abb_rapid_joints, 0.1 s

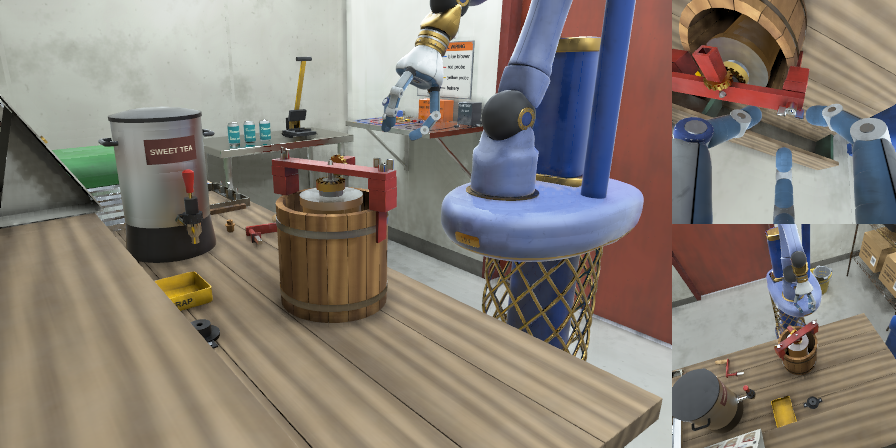R joints 11 -28 4 140 5 39 -91, 371 -27 1143, 48 -3 -87, 15 99 5, 50, tips 0 -33 147, 28 16 147, -29 16 147. Torso joints 576. Base. Camera 1057 656 1266, -59 -75 -31, -78 62 -2
MoveAbsJ [11.1,-27.5,3.8,139.7,5.4,38.9,-91.2], vmax, fine, tool0;
g_MoveTo 50.1;
Set_thumb [0.0,-33.4,146.5];
Set_index [28.5,16.3,146.6];
Set_middle [-28.6,16.5,146.7];
Set_torso [576.1];
Set_base [0.0,0.0,0.0];

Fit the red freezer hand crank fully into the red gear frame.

MoveAbsJ [11.0,-27.9,3.8,139.8,5.1,39.3,-91.7], vmax, fine, tool0;
g_MoveTo 49.5;
Set_thumb [0.0,-33.5,146.5];
Set_index [28.4,16.2,146.7];
Set_middle [-28.5,16.5,146.7];
Set_base [-0.1,0.0,0.0];
